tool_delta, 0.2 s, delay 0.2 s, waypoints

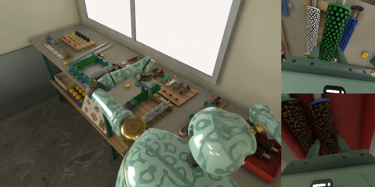R 522 851 595, 0 100 0, -71 0 -71, 55. L 21 755 855, 0 100 0, -68 1 73, 47. Base. Camera 888, -1 66 75, 100 2 0

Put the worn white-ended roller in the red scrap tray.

R493509424499501489500 L500500499501500501483 B500500500
